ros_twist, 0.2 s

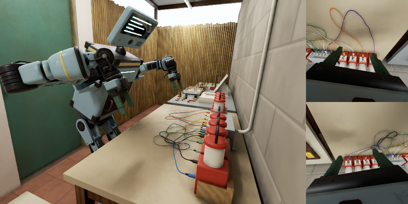R 394 -394 228, 40 11 -91, -25 97 0, 90. L 436 297 213, 42 -8 -90, 21 98 1, 86. Base. Camera 728 -930 413, -37 90 -25, 92 39 3

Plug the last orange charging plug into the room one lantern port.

right_twist: {linear: {x: 0.000, y: 0.000, z: 0.000}, angular: {x: 0.00, y: 0.00, z: 0.00}}
right_gripper: {position: 0.090}
left_twist: {linear: {x: -0.132, y: -0.021, z: 0.070}, angular: {x: -0.02, y: 0.03, z: -0.14}}
left_gripper: {position: 0.090}
cmd_vel: {linear: {x: 0.000, y: 0.000}, angular: {z: 0.00}}
